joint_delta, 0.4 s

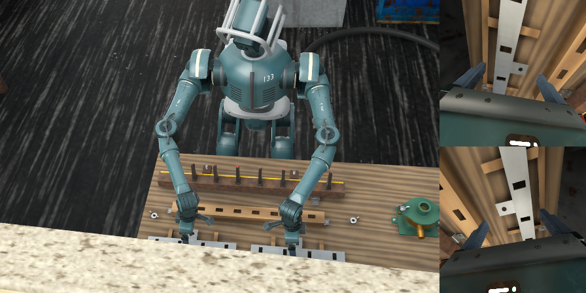R joints 83 16 -89 44 -99 86 -62, 627 -197 77, 1 -9 -100, 100 0 1, 108. L joints 87 15 -98 42 -91 84 -62, 627 192 79, 0 10 -99, -100 0 0, 108. Torso joints 376. Base. Camera 1395 130 1589, -61 -14 -78, -13 99 -7

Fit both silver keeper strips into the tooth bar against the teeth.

R500500500500500500501500 L500501500501500500500500 B507507500
